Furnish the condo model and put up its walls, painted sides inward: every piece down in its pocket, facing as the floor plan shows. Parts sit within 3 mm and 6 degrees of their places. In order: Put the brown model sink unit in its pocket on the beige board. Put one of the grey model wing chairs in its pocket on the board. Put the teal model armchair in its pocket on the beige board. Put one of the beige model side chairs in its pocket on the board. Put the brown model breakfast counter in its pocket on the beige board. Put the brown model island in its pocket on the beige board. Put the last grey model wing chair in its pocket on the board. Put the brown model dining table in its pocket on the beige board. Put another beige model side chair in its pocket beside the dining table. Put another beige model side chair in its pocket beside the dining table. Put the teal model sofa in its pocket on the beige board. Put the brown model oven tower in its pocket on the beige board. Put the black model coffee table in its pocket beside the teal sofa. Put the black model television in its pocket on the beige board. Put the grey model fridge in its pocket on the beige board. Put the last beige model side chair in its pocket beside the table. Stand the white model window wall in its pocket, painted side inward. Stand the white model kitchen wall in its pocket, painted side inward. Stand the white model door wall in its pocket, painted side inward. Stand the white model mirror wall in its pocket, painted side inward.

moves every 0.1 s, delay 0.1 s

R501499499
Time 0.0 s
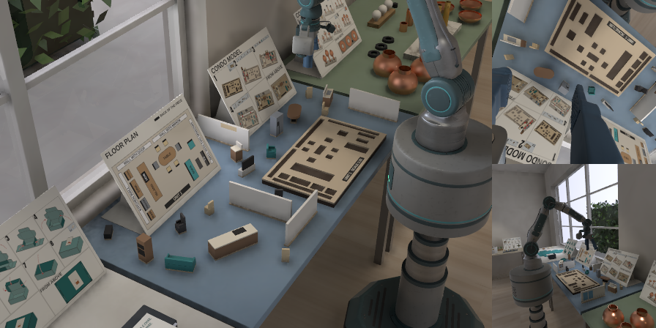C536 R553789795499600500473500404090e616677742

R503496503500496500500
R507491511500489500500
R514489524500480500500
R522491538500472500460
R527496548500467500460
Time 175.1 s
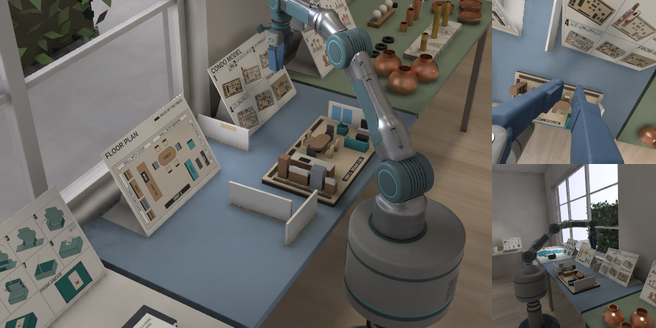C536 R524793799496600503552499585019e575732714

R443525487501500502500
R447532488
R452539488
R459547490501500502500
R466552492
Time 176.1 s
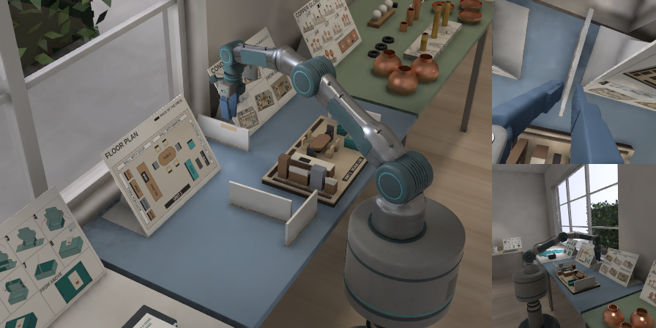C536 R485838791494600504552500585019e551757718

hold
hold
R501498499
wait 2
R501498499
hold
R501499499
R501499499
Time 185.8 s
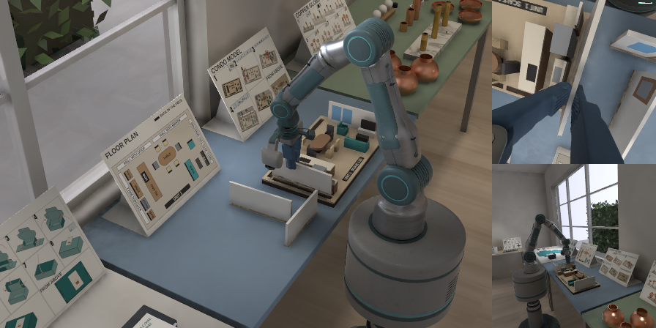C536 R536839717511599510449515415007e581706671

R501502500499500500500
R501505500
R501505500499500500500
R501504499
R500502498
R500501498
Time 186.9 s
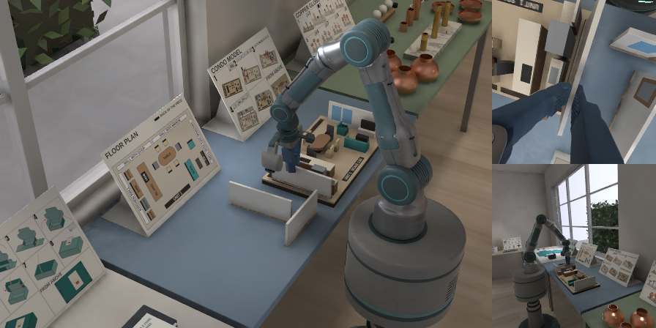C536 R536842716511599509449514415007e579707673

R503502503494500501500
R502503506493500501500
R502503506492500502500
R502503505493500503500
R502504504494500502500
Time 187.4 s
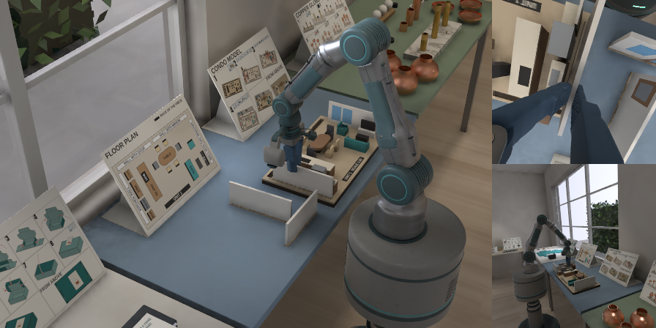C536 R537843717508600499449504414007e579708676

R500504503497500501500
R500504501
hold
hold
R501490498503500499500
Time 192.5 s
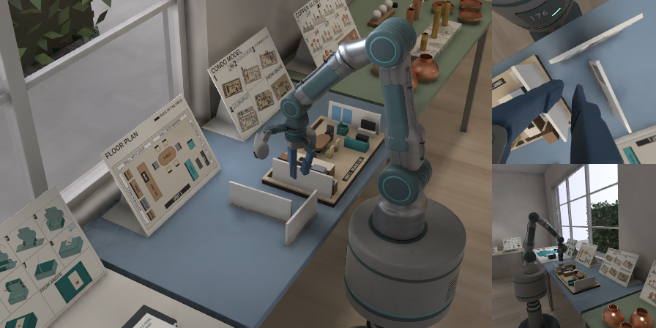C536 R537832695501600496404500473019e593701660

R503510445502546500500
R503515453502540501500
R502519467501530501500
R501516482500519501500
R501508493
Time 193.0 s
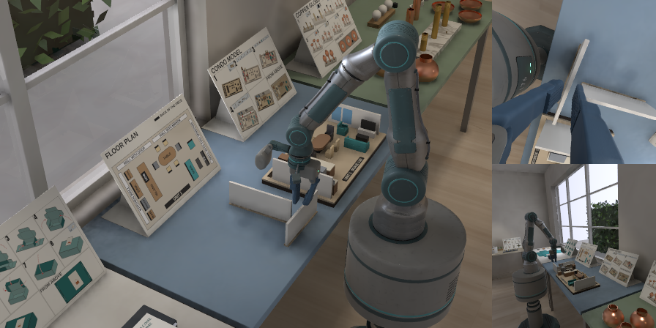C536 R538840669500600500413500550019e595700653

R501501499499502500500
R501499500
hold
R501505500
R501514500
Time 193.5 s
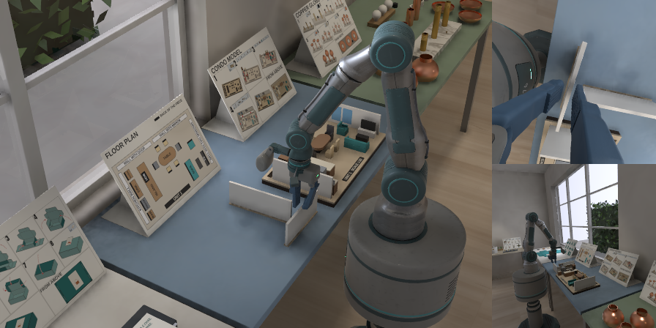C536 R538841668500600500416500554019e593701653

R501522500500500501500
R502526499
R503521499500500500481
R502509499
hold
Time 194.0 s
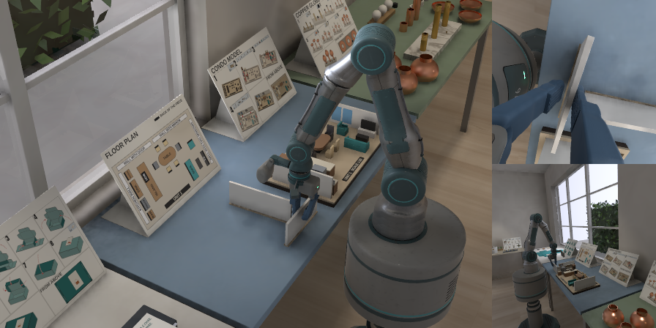C536 R538852668500600500416500554011e582704657

hold
R501492500500498501500
R501481501500495500500
R501466504499488500500
R500451510499479499500
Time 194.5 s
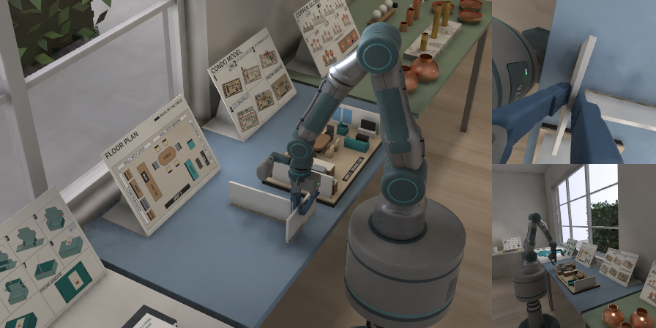C536 R538847668500600500413500549007e585702656

R499443519499470499500
R498443528498463499500
R497449536498459499500
R497457543498457499500
R497466547498456499500
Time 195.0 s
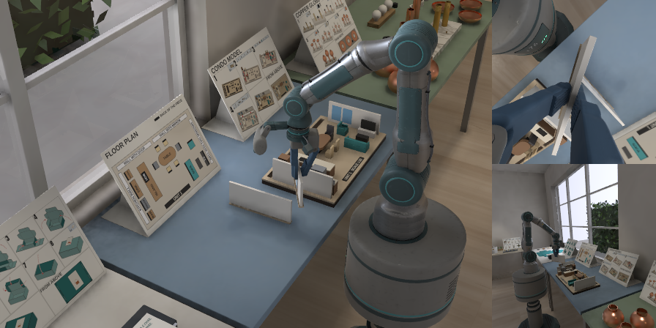C536 R537820681501600496401501488007e605699651

R496473549498456499500
R496479551497456499500
R496485552497456500500
R497491553497455501500
R497496552497455501500
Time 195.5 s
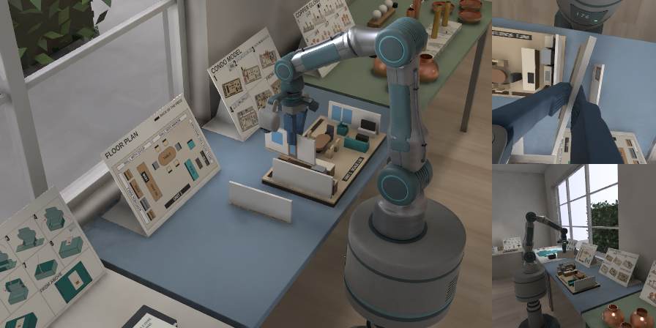C536 R535808708504600493441497420007e599700658

R496501553496456501500
R496507553496456501500
R497513552496456502500
R497519551496456502500
R496527548496456502500
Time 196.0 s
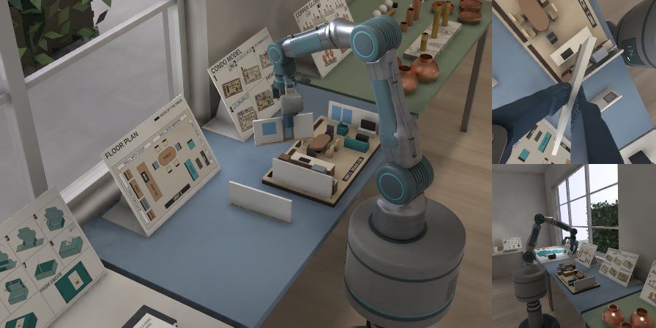C536 R533810733508599490511489401007e586706676

R496536545495457503500
R497545538495459503500
R499553528496463503500
R499551516498472503500
R500540506499484502500
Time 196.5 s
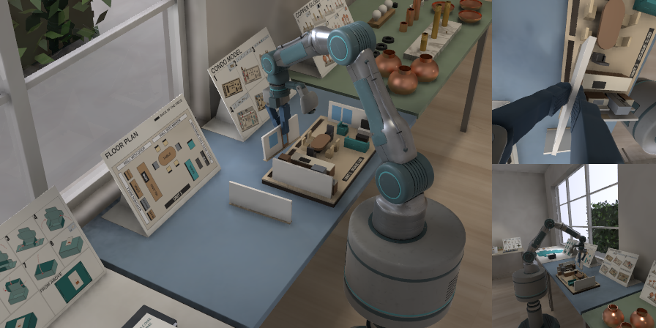C536 R531834756511599487580483442007e574720698

R500524500500493501500
R500510498
hold
hold
hold
hold
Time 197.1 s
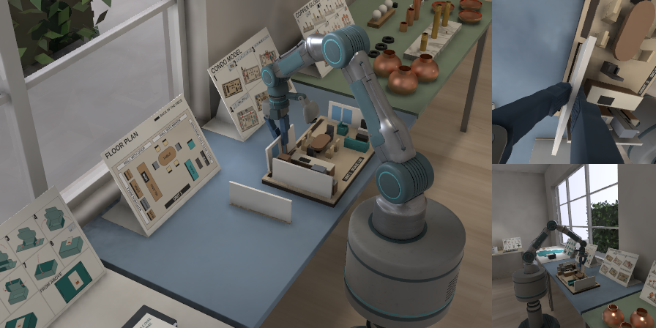C536 R531843757511599488585484450007e571724702

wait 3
R500503499
R500508499
R500508499
R500505499
R500502499
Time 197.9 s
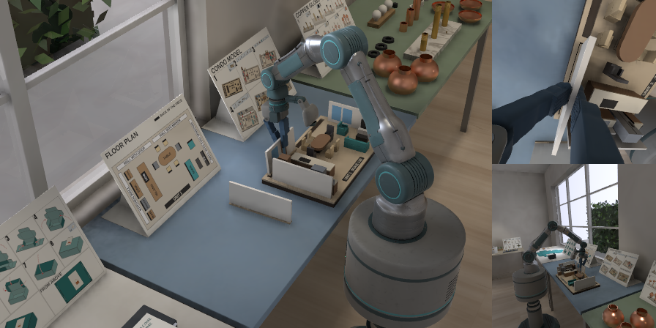C536 R531846757511599488585484450007e570726704

R499501499
R498499500
R499498501
R500498503
R502499504
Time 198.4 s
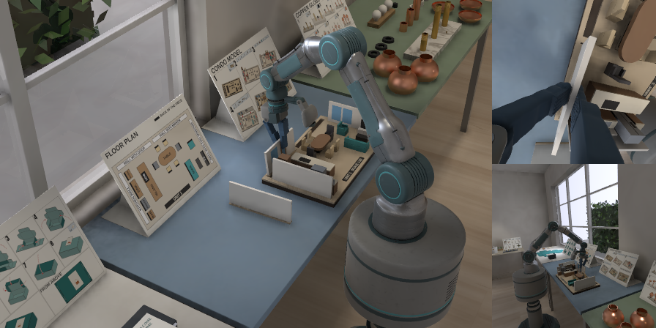C536 R531847757512598487585483450007e569727704

R502500502503500503500
R502501498505500505500
R503503497507499506500
R503502496507499506500
R503501497506500506500
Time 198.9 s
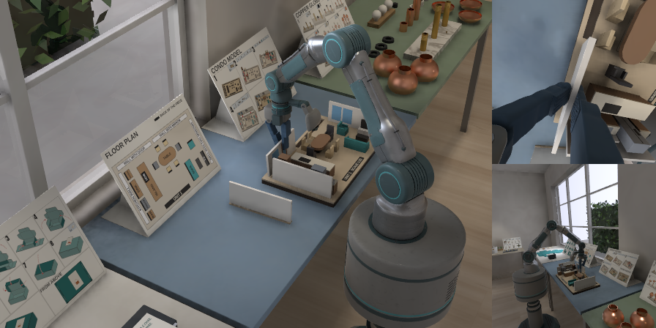C536 R532848757506600494586492449007e572724702

R503502497505500505500
hold
R501501498502500500500
hold
hold
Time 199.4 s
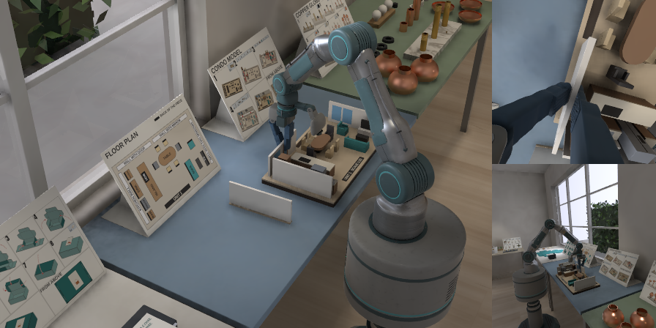C536 R533848757499600498586500449007e575721700

R500502498502500499510
R500502498502500499508
hold
hold
R502497499
R502494498
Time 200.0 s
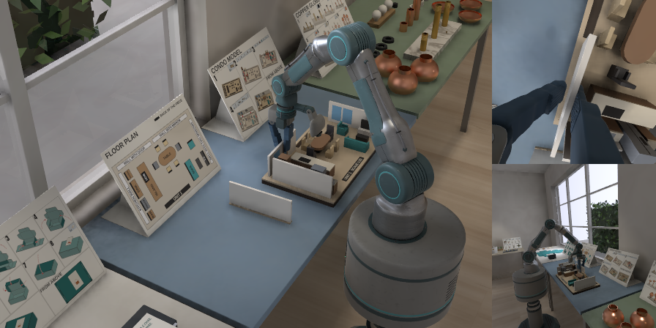C536 R533849756500600500586500449015e574721700

R502488498
R501479499
R500467496500503500500
R498455490500510500500
R495451477500518500500
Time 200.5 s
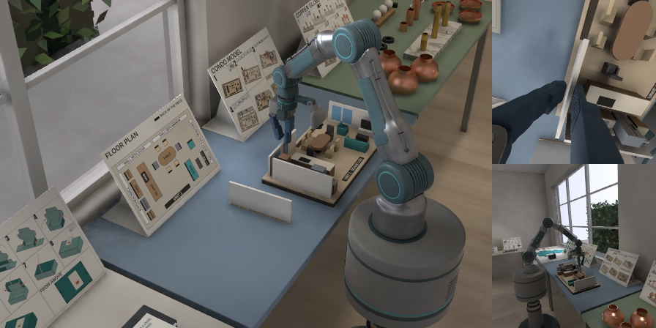C536 R533841756500600500585500447015e577717696

R491457462500525500500
R487468450500529500504
R485478444500531500500
R485486441499532500500
R486492439499533500500
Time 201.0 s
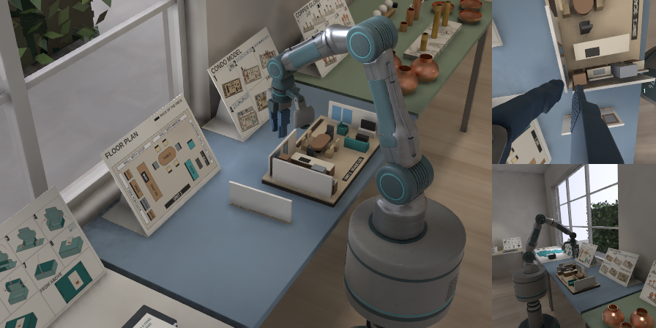C536 R527821733500600501548501412019e584707677

R486498438499533500500
R485504438499533500500
R485510440499533500500
R486516442499532501500
R488526447499530501500
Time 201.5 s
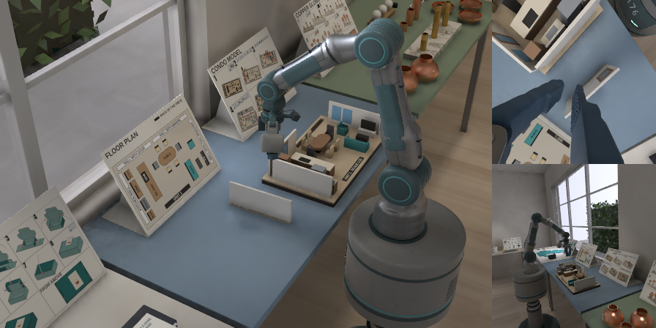C536 R519822702501600501489501401019e586703664

R490536455499528501500
R493539469499521501500
R497534485499512501500
R500523495499505501500
R501510499
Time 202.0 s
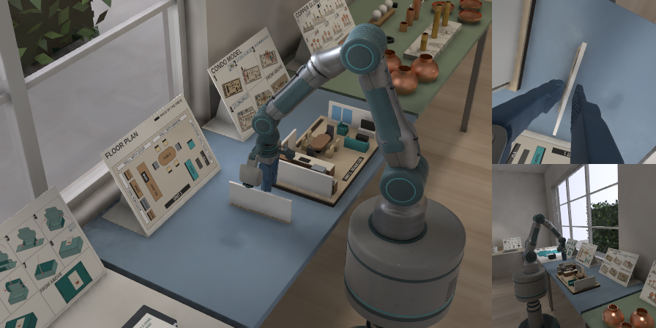C536 R515840685500600501453501412019e577706662

hold
R501499499500500500500
hold
hold
hold
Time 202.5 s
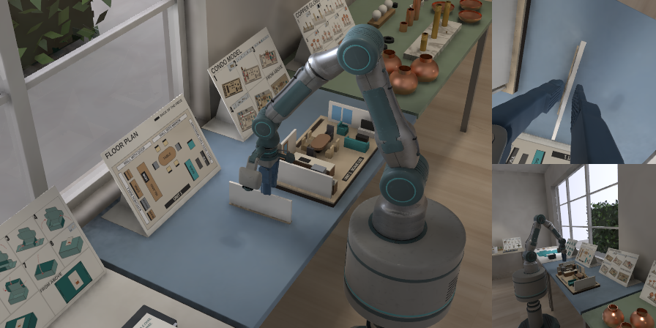C536 R514841685500600500453500412019e575707662

hold
hold
R502499501
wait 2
R501499500
hold
R501501500
R502509500
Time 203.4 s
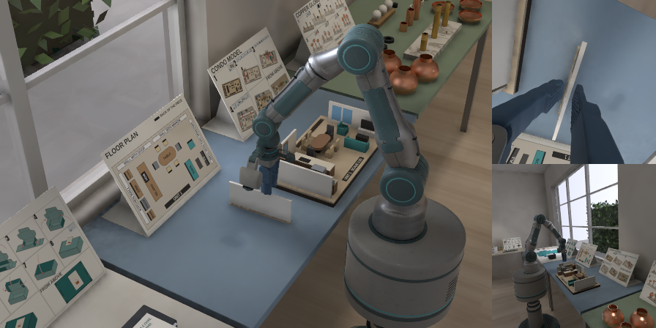C536 R515841685500600500453500412019e575707662

R502518500499500501500
R502524500
R502524501500501501481
R502514501
R502504500500500500500
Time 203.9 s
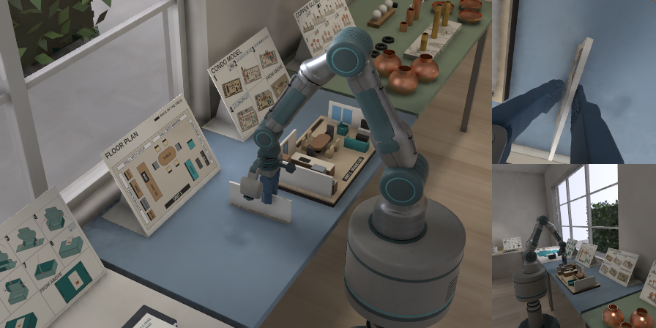C536 R515852686499600500452499412015e568710665

hold
R501496500
R500485501500501500500
R501470502500503500500
R503452505500506500500
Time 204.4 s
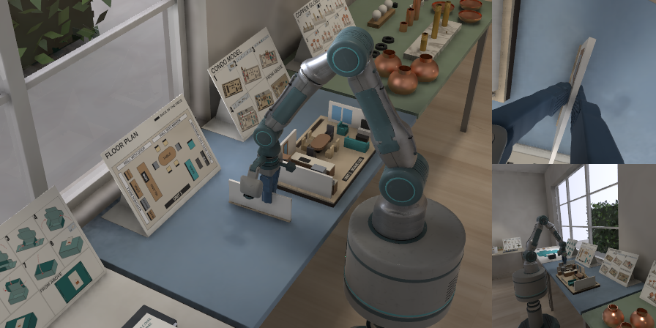C536 R515848686500600499452499413007e569710665

R505441509499509499500
R507436517499511499500
R510437524499513498500
R513440531499514498500
R515444536500515498500
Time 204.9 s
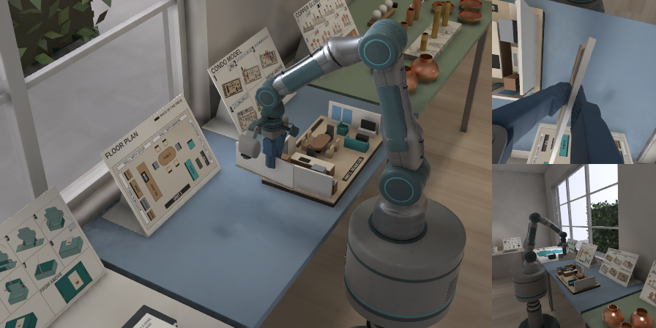C536 R519818694500600497436498423007e588702660

R518448542500517498500
R520453547500518497500
R521459552500518497500
R521463555500518497500
R522468557500519497500
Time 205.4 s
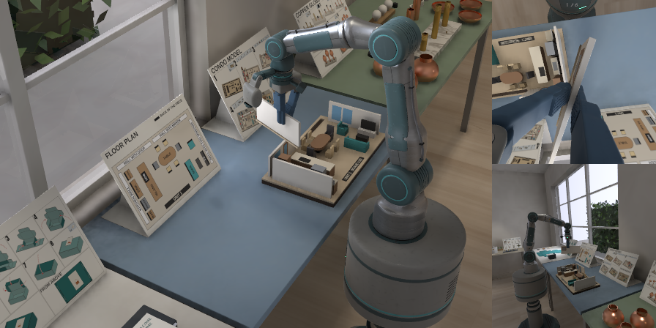C536 R528793718502600495415500447007e596701661

R523473559500520496500
R523479562501521496500
R523485564501521496500
R522491564501521497500
R521498564501522496500
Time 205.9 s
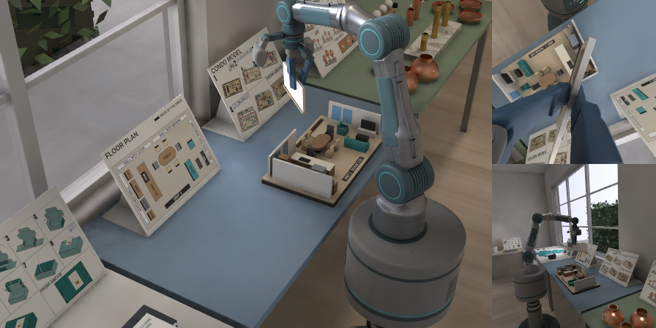C536 R540782750506600492402504481007e591705676

R520507564501522496500
R518517563501522496500
R516529558502522496500
R513540551502521496500
R509550541502519496500
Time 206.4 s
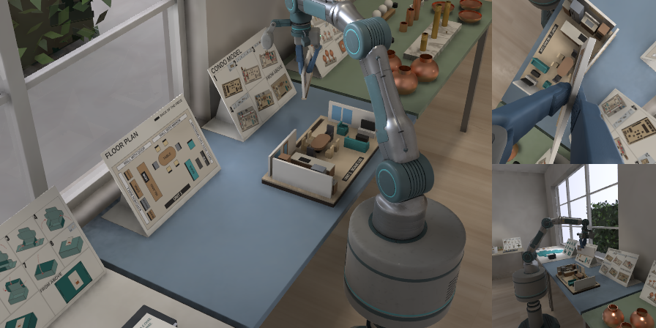C536 R549790782509599489403511521007e585718701

R507558532502518496500
R505563521502516497500
R503566513502513498500
R502567506502508498500
R501565501501504499500
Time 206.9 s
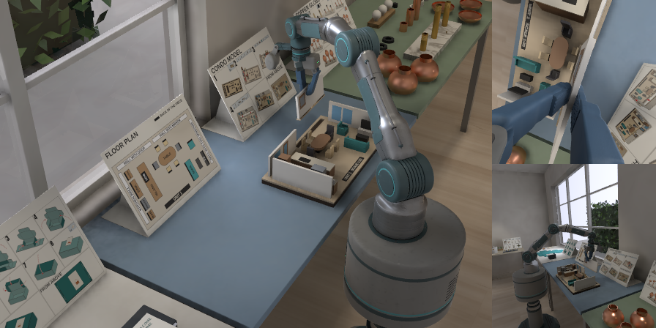C536 R552822796511599488414516548007e582733718

R500553498
R500537498
R500518498
R500505498501500500500
hold
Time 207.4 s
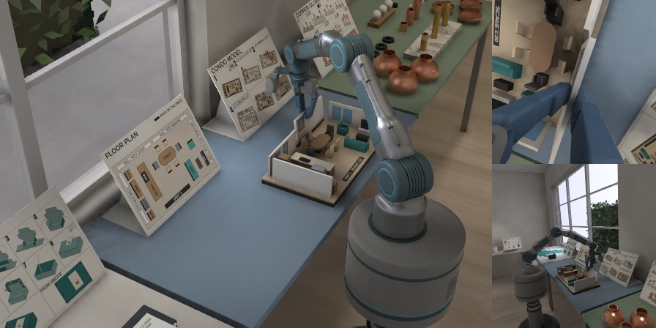C536 R552843796512599488415516550007e579740724

hold
R501499499
hold
hold
R500498498
hold
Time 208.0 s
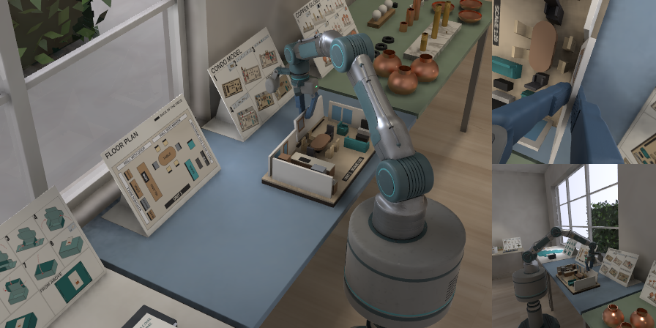C536 R552843796512599488415516550007e579740724

hold
hold
R500503499
R500508499
R500509499
R500505499
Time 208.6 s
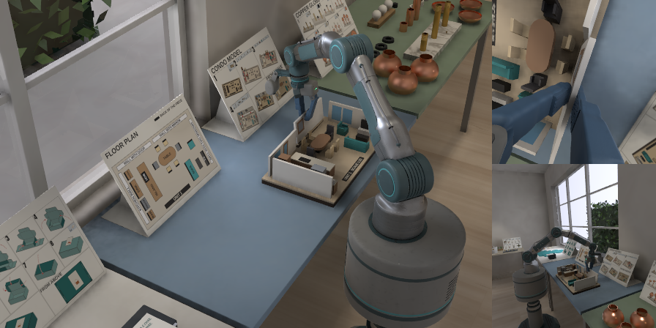C536 R552846796512599488415516550007e579741724

R500502499
R500500499
R499499500
R498499501
R500499502
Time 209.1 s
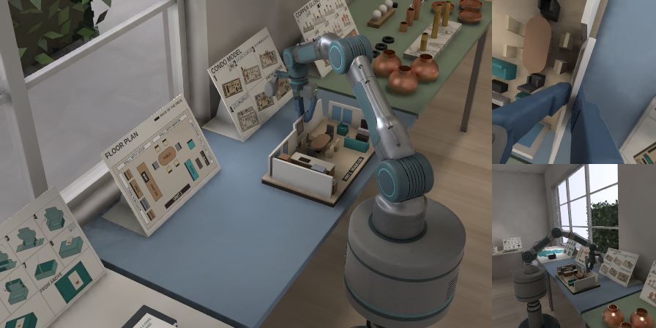C536 R552847796512599488415516550007e578742725

R502498504501500501500
R503499503503500503500
R504501501505500505500
R504502498507500506500
R504503497507500506500
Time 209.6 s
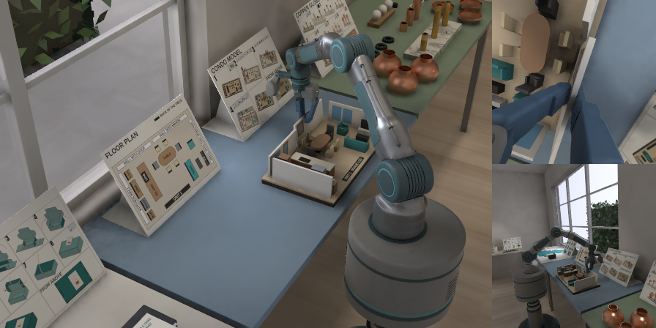C536 R552848796508599492415511551007e579741724

R504502498506500506500
R504503498505500505500
R503503498
hold
hold
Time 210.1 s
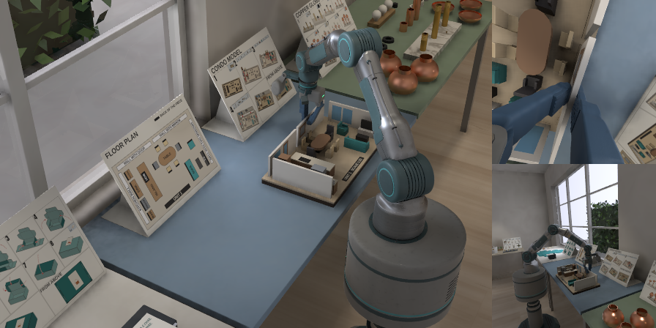C536 R554848795499600499414500552007e584734720

R500493500500500497500
R500484500499500494500
R498484501498500489500
R496491501498500487500
R496498500498500491500
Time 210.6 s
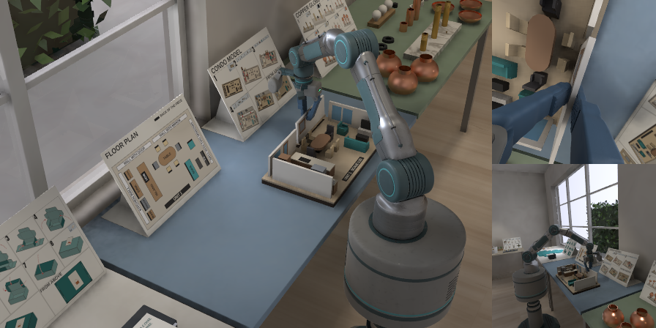C536 R553844796510599496415511551007e581735720

R499498500500500496500
hold
hold
hold
hold
R500499498
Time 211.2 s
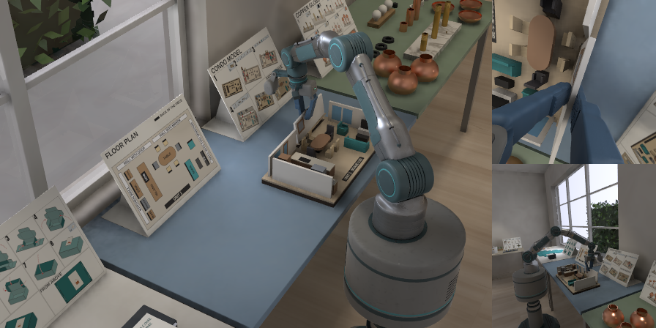C536 R552844796516599495416516551007e578738722

R499499498
hold
hold
hold
R501501499499500501500
R502504499
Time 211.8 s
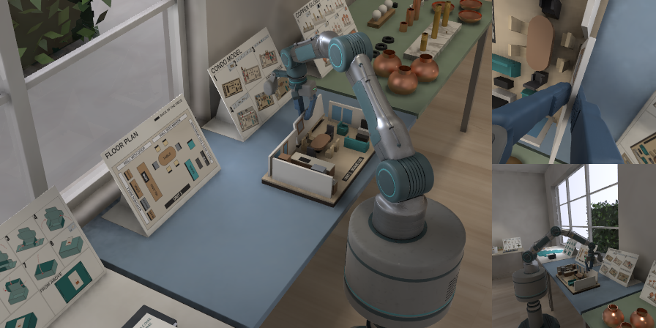C536 R552844796516599495416516551007e578739722

R502506499
R500505499
R499502499
R499501499
R498501499
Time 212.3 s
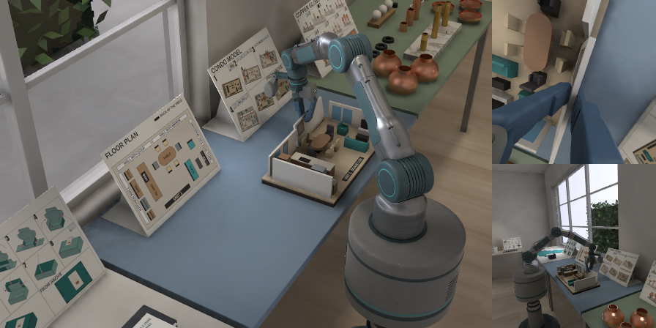C536 R552846796515599493415517551007e578740723

R497501499
R497500497
R497498495501500501500
R499498495501500504500
R501499495502500506500
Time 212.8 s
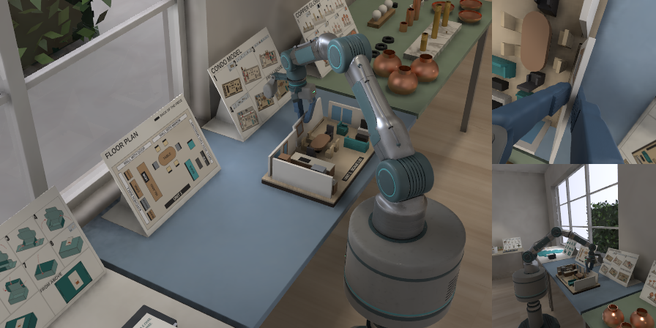C536 R551847796515599494415516551007e577740723

R503501496502500508500
R505503497502500508500
R505503497502501508500
R504502497502501506500
R503502498
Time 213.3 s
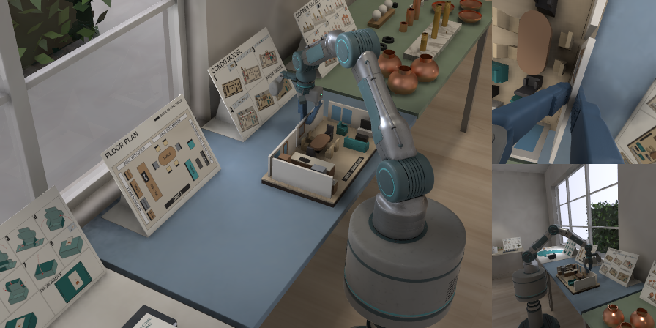C536 R553848795501600499414501551007e582735720

hold
R501502499
R501502499499500501500
hold
hold
